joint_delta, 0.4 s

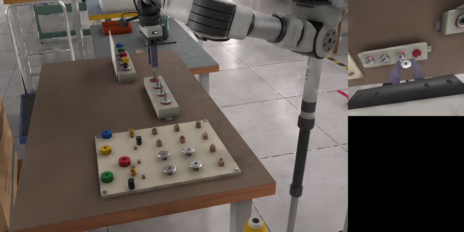R joints -23 108 85 106 71 90 94, 639 -251 105, -1 1 -100, 4 -100 -1, 26. Torso joints 585. Base. Camera 862 936 527, -21 -86 -46, -97 25 -4

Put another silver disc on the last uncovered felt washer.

R554491514478513491505494 B500500500
